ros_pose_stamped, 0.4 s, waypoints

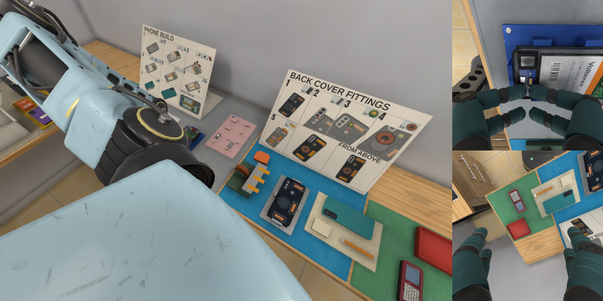R 544 -166 331, 0 0 -100, 0 100 0, 112, tips 19 -66 131, 19 66 131, -19 66 131, -19 -66 131. L 146 503 22, 9 -19 -98, 91 41 1, 1, tips 19 9 106, 19 -9 106, -19 -10 109, -19 10 109. Base. Head 58 55. Camera 90 59 625, 30 49 -82, 85 -53 0
right_pose: {position: {x: 0.5442, y: -0.1663, z: 0.3312}, orientation: {x: 0.000, y: -1.000, z: -0.001, w: 0.001}}
right_gripper: {position: 0.1117}
right_thumb: {thumb_x: 0.0186, thumb_y: -0.0659, thumb_z: 0.1312}
right_index: {index_x: 0.0186, index_y: 0.0657, index_z: 0.1312}
right_middle: {middle_x: -0.0186, middle_y: 0.0657, middle_z: 0.1312}
right_ring: {ring_x: -0.0186, ring_y: -0.0657, ring_z: 0.1312}
left_pose: {position: {x: 0.1460, y: 0.5033, z: 0.0216}, orientation: {x: 0.539, y: 0.835, z: -0.055, w: 0.091}}
left_gripper: {position: 0.0010}
left_thumb: {thumb_x: 0.0185, thumb_y: 0.0086, thumb_z: 0.1058}
left_index: {index_x: 0.0186, index_y: -0.0086, index_z: 0.1062}
left_middle: {middle_x: -0.0186, middle_y: -0.0100, middle_z: 0.1095}
left_ring: {ring_x: -0.0186, ring_y: 0.0096, ring_z: 0.1093}
base: {forward: 0.0000, left: 0.0000, turn_left: 0.000}
head: {pan: 1.012, tilt: 0.961}

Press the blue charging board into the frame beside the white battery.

right_pose: {position: {x: 0.5448, y: -0.1641, z: 0.3315}, orientation: {x: 0.000, y: -1.000, z: 0.000, w: 0.000}}
left_pose: {position: {x: 0.1460, y: 0.5016, z: 0.0140}, orientation: {x: 0.539, y: 0.835, z: -0.061, w: 0.097}}
left_gripper: {position: 0.0000}
left_thumb: {thumb_x: 0.0185, thumb_y: 0.0092, thumb_z: 0.1085}
left_index: {index_x: 0.0186, index_y: -0.0066, index_z: 0.1070}
left_middle: {middle_x: -0.0186, middle_y: -0.0050, middle_z: 0.1065}
left_ring: {ring_x: -0.0186, ring_y: 0.0056, ring_z: 0.1063}
base: {forward: -0.0001, left: 0.0000, turn_left: 0.000}
head: {pan: 1.009, tilt: 0.960}
